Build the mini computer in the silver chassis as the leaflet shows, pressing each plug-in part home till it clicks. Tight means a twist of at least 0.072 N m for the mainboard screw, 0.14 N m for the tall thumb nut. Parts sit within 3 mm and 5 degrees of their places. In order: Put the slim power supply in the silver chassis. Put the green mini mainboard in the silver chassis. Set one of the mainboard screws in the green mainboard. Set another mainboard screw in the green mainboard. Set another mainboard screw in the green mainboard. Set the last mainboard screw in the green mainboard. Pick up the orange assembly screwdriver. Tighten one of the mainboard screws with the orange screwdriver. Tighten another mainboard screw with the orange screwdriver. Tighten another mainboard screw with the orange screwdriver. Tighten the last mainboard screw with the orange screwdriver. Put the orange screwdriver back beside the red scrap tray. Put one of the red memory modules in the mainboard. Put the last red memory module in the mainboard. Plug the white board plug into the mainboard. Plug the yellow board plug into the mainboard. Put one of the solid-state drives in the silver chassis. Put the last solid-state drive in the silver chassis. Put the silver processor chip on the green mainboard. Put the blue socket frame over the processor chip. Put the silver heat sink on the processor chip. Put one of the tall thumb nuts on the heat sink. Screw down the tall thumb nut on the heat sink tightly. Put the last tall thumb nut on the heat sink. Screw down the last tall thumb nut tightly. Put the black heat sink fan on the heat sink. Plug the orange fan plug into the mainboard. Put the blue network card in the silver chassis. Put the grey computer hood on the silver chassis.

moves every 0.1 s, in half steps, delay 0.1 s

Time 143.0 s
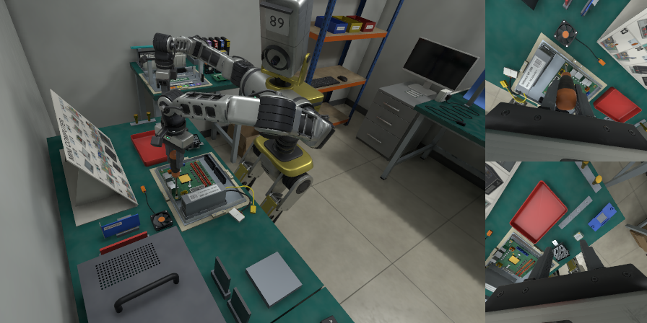C540 R440642508500600500496500600052e460609573 L466648414500600500408500539028e530575384

L501500502500452500500
L500504500
L500508500
L500512500500506500500
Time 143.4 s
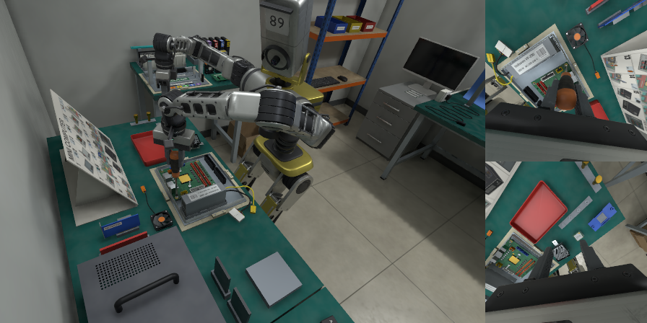C540 R440642508500600500496500600052e460609573 L466649414500600500402500519028e529574385

L500510500500536500500
L500508500500572500500e500516489
L499508498500596500500e501520487
L499508498500608500500e497526484
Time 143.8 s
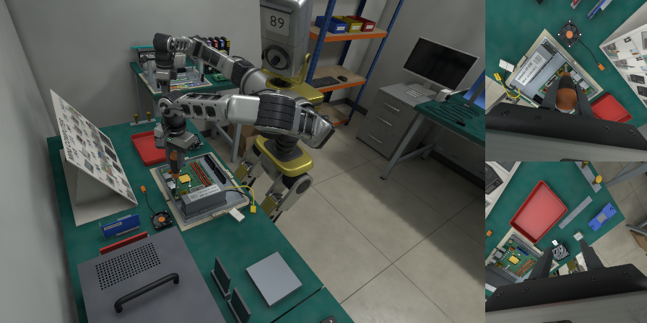C540 R440642508500600500496500600052e460609573 L466649414500600500420500560028e529577383

L499508498500612500500e497528482
L499508498500612500500e497526484
L499508498500614500500e496526486
L500508500500614500500e497524488
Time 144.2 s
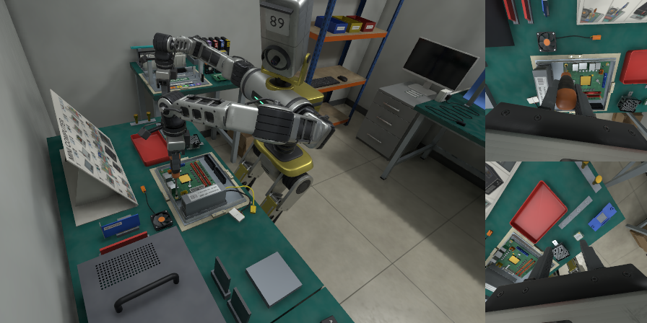C540 R440642508500600500496500600052e460609573 L466649414500600500490500600028e529582380

L500508500500612500500e497524488
L500508500500612500500e497524488
L499508498500614500500e498522490
L499508498500614500500e499520492
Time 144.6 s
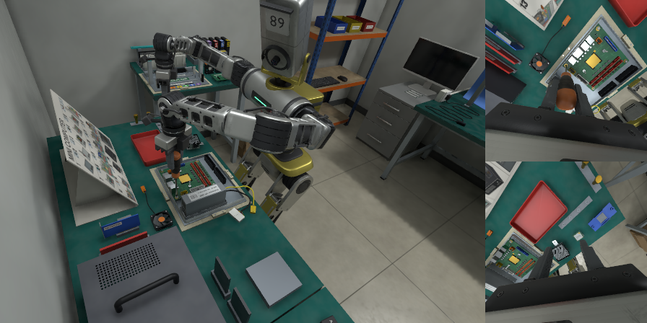C540 R440642508500600500496500600052e460609573 L466649414500600500567500574028e528586378

L500508500498614501500e499522492
L500508500498614501500e499522492
L499508498500614500500e499520492
L499508498500612500500e499520492
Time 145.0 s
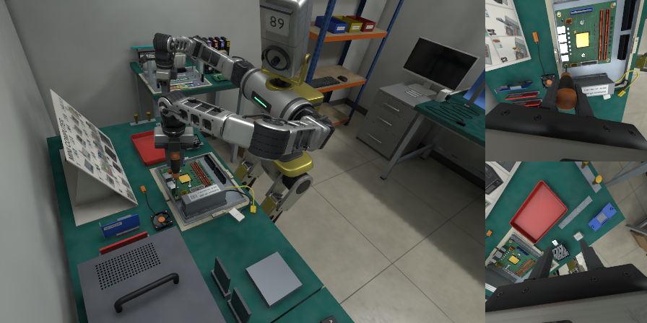C540 R440642508500600500496500600052e460609573 L466649414500600500600500500028e528590377

L499508498501612502500e501520491
L500508500501614502500e501516493
L500508500499614503500e499516494
L500508500499614503500e499518494
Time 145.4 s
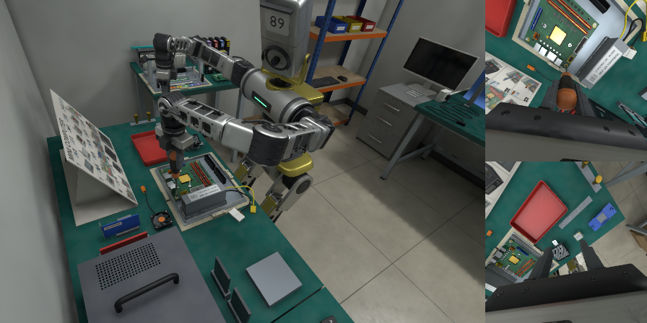C540 R440642508500600500496500600052e460609573 L467649414500600500567500426028e527593376

L499508498500612500500e499520494
L499508498500612500500e500514496
L499508498501604502500
L499508498501590502500
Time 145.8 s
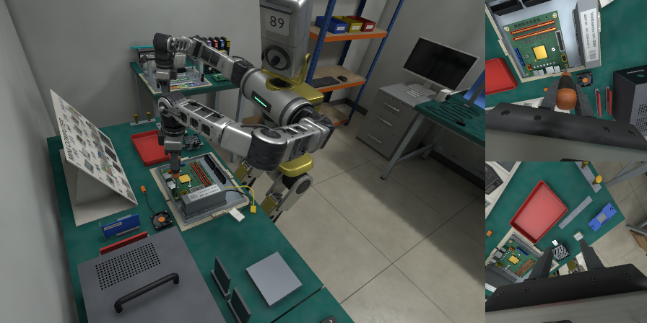C540 R440642508500600500496500600052e460609573 L467649414500600500493500400028e527595375

L500508500500554500500
L498508501500520500500
hold
hold
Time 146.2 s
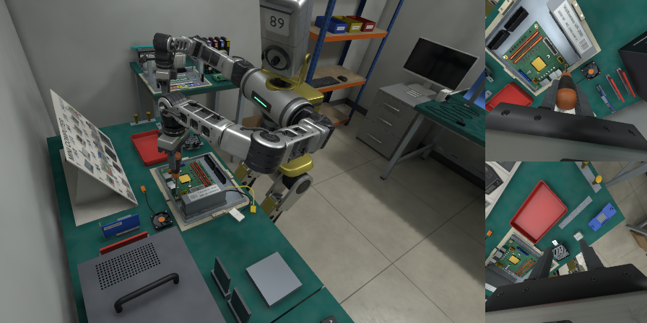C540 R440642508500600500496500600052e460609573 L467649414500600500470500405028e527597375

L500500500501494502500
L500492500501484502500
L500492500501460502500
L500494500500432500500e500484504
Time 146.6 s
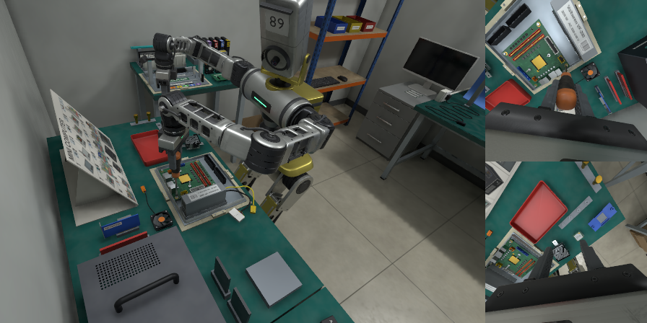C540 R440642508500600500496500600052e460609573 L466648414499600500485500401028e527596374

L500498500500408500500
L498498501500396500500
L500500500502390499500e502486504
L500500500500388500500
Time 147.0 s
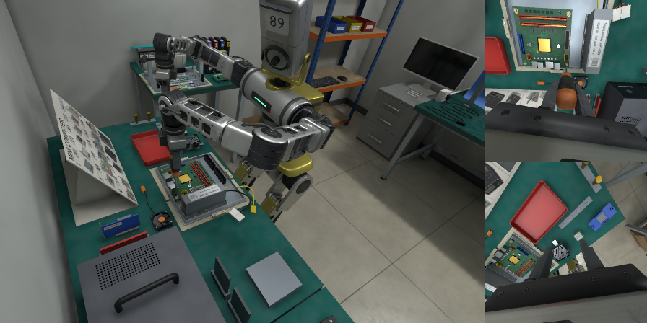C540 R440642508500600500496500600052e460609573 L466648414500600500556500417028e528593375

L498500501500388500500
L498500501500390500500e501484506
L499500498500390500500
L500498500500388500500e502482506
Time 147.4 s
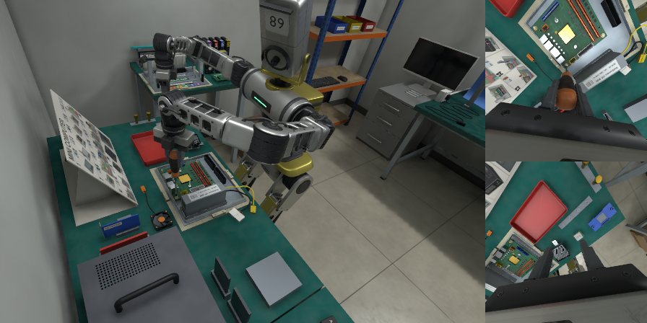C540 R440642508500600500496500600052e460609573 L466648414499600500599501485028e528590376

L500500500502388499500
L499500498502388499500e503480507
L499500498500388500500
L500498500500390500500
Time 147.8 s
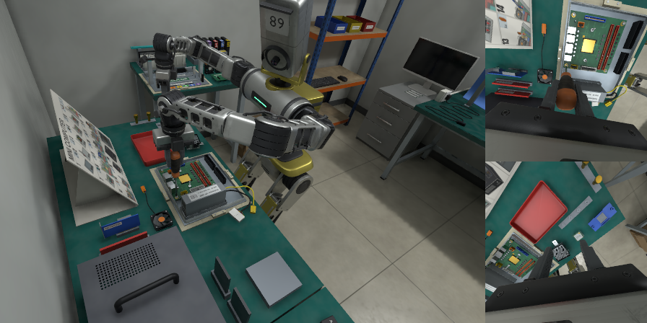C540 R440642508500600500496500600052e460609573 L466648414500600500577500564028e528586378

L501500502500390500500e503480507
L502500499500388500500
L500498500500388500500e505476511
L500500500502390499500
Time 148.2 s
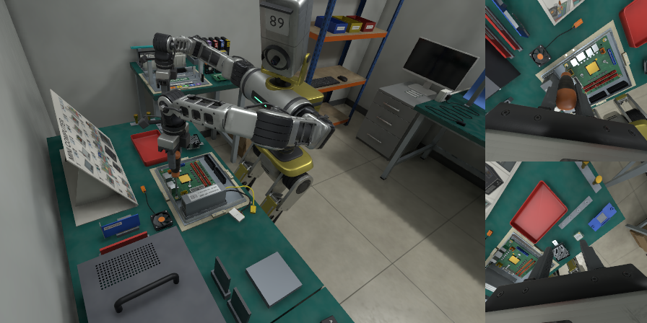C540 R440642508500600500496500600052e460609573 L466648414500600500505500600028e529582380

L500498500502390499500e503478512
L502500499500388500500
L500500500500388500500e504474515
L500500500500390500500
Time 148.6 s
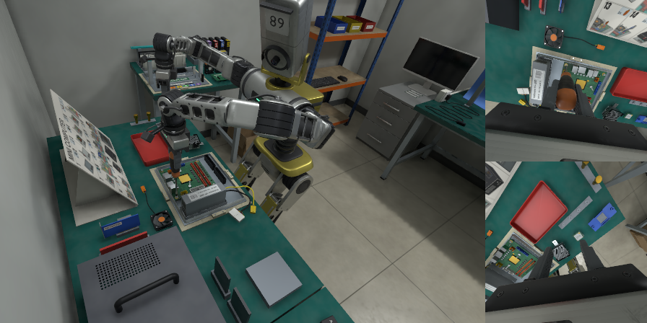C540 R440642508500600500496500600052e460609573 L466649414500600500429500571028e529577383

L500498500500402500500
L500500500500418500500e504480514
L502502499500452500500
L500502500500484500500
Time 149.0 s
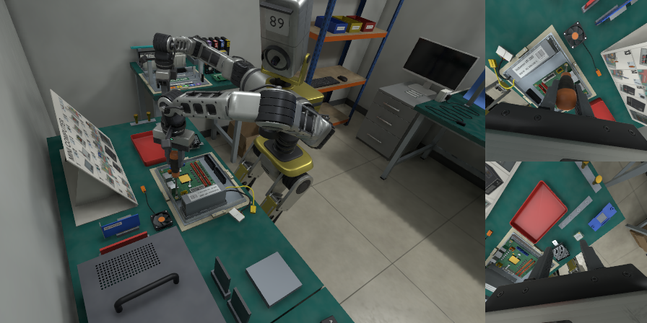C540 R440642508500600500496500600052e460609573 L466649414500600500402500520028e530573385

L500508500
L500512500500506500500
L500510500500536500500
L500508500500572500500
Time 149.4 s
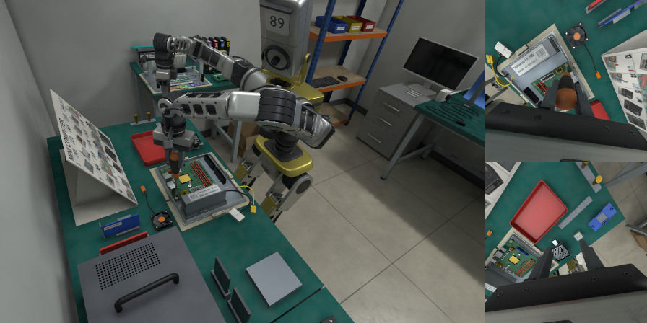C540 R440642508500600500496500600052e460609573 L466649414500600500404500529028e529574385

L499508498500596500500e499522483
L499508498500608500500e500522485
L500508500500612500500e497526484
L499508498500612500500e497526484
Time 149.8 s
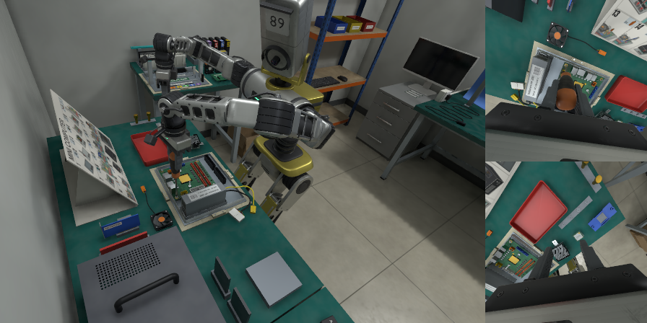C540 R440642508500600500496500600052e460609573 L466649414500600500451500587028e529579382

L499508498500614500500e498524486
L500508500500614500500e496526486
L500508500500614500500e497526488
L499508498500614500500e497526488
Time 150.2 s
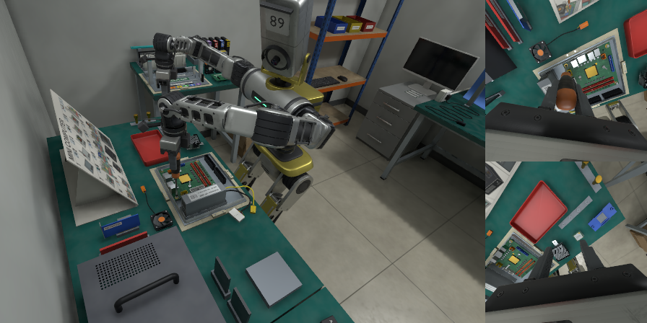C540 R440642508500600500496500600052e460609573 L466650414500600500532500595028e528583379

L499508498500612500500e498522490
L500508500500612500500e498522490
L500508500498614501500e499520492
L500508500498614501500e499520492
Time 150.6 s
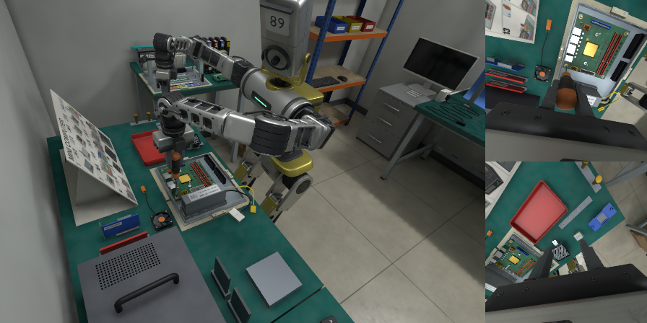C540 R440642508500600500496500600052e460609573 L466650414500600500591500540028e528588377

L499508498500614500500e499520492
L499508498500612500500e499520492
L499508498501612502500e501520491
L499508498501614502500e501518493
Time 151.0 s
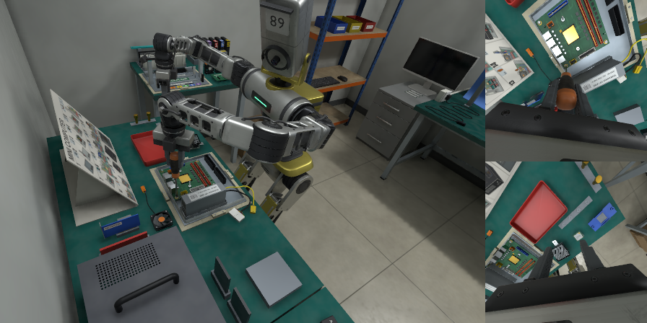C540 R440642508500600500496500600052e460609573 L466650414500600500592500460028e527591376

L500508500501614502500e499518494
L500508500499614503500e499518494
L500508500501614502500e499518494
L499508498500612500500e499520494
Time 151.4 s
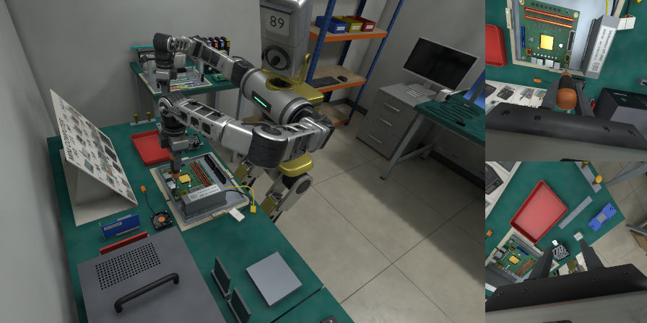C540 R440642508500600500496500600052e460609573 L467650414500600500531500405028e527594375

L499508498500602500500e498516496
L499508498500588500500e500514496
L499508498501554502500e502510495
L500508500501522502500
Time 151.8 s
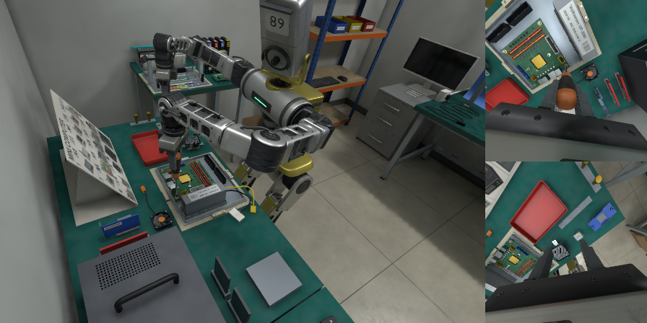C540 R440642508500600500496500600052e460609573 L467650414500600500471500404028e527596375

hold
hold
L498500501500494500500
L497494499500486500500
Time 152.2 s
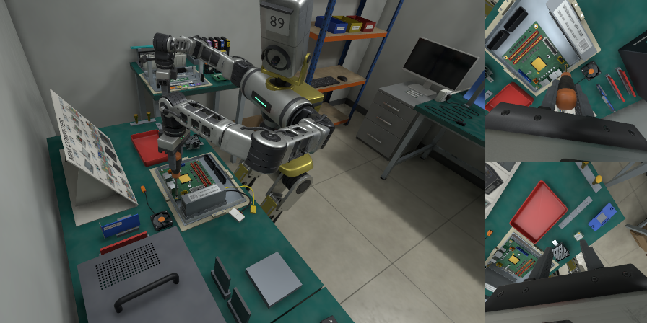C540 R440642508500600500496500600052e460609573 L467650414500600500471500404028e527596375

L500492500500468500500
L500492500501448502500
L500498500500424500500e503490501
L498500501500404500500
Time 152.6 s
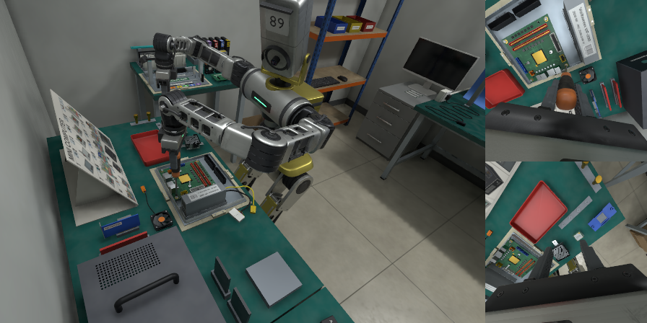C540 R440642508500600500496500600052e460609573 L467649414500600500509500400028e527595375

L498500501500396500500e502486504
L500500500500396500500
L500498500500394500500e502482506
L500500500500394500500
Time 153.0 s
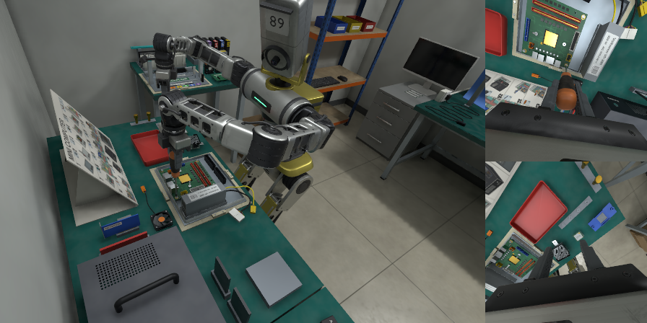C540 R440642508500600500496500600052e460609573 L466649414500600500577500436028e528592376

L500498500502394499500e501482506
L500500500502394499500
L499500498500394500500
L500500500500394500500e502484506
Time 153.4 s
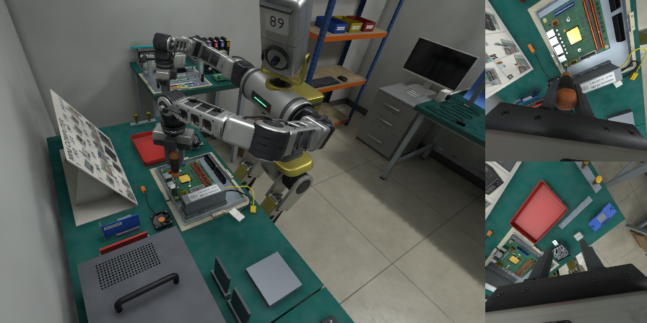C540 R440642508500600500496500600052e460609573 L466649414500600500600500510028e528589377

L500500500500394500500
L500498500500396500500e503480507
L500500500500396500500
L500498500500398500500e503482507
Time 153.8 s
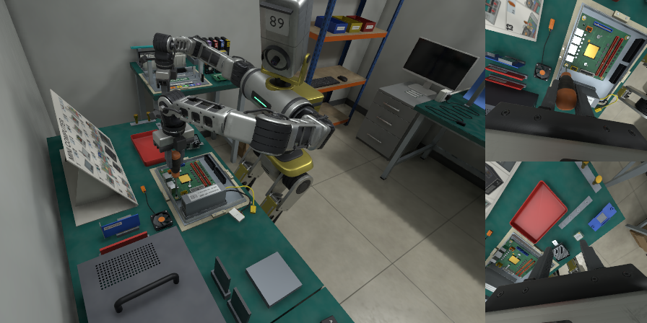C540 R440642508500600500496500600052e460609573 L466649414500600500563500577028e528585378

L500500500502414499500
L500500500502434499500
L500502500500464500500e502490504
L500504500
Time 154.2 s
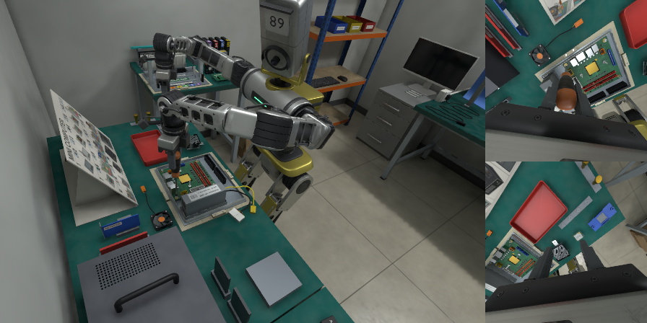C540 R440642508500600500496500600052e460609573 L466649414500600500519500598028e529582379

L500508500
L500512500500504500500
L499510498500524500500
L499508498500550500500
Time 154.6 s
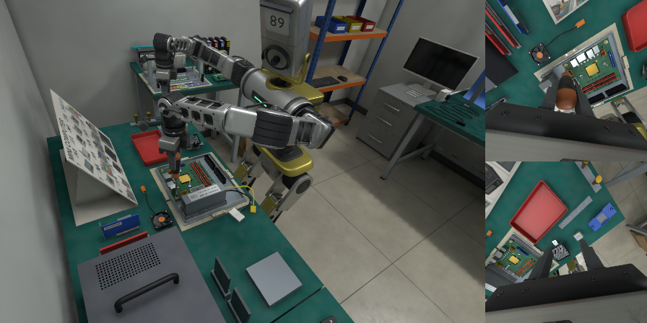C540 R440642508500600500496500600052e460609573 L466650414500600500526500597028e528583379

L499508498500576500500e499514494
L500508500498596501500e499516494
L500508500498606501500e499520492
L499508498500608500500e499520492
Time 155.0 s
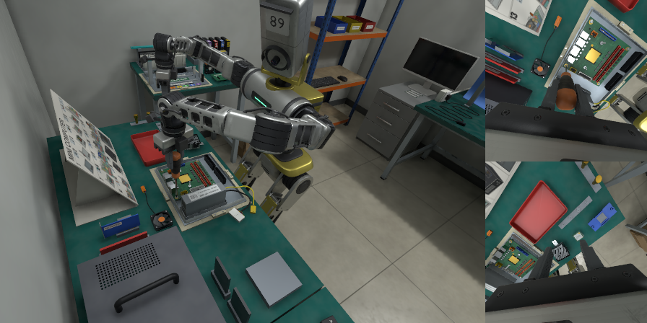C540 R440642508500600500496500600052e460609573 L466650414500600500579500561028e528586378

L499508498500606500500e499520492
L500508500501604502500e499518492
L500508500499588503500
L499508498499566503500
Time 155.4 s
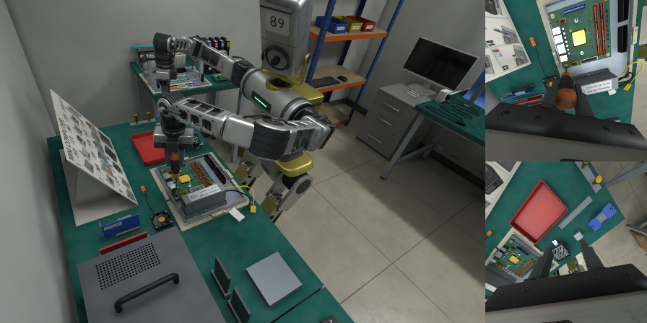C540 R440642508500600500496500600052e460609573 L466650414500600500600500493028e528589377

L499508498500538500500
L499508498500516500500
hold
hold
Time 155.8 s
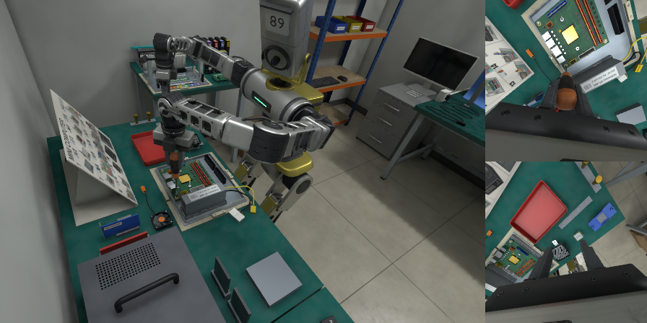C540 R440642508500600500496500600052e460609573 L466650414500600500597500477028e528590376

L499506498500494500500
L499502498500488500500
L499496498
L499488498498492501500
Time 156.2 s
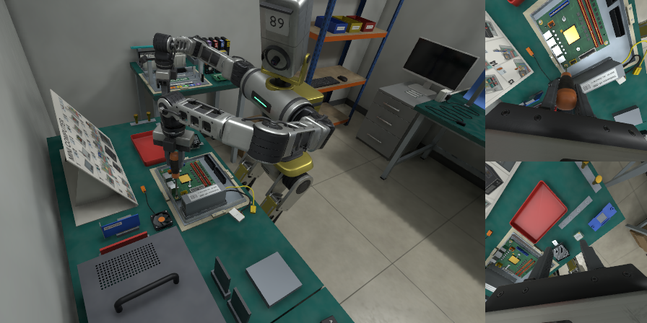C540 R440642508500600500496500600052e460609573 L466650414500600500598500482028e528590376

L500476500498470501500
L500468500501444502500e505474507
L498468501501418502500e507468510
L497468503502400499500e502468514
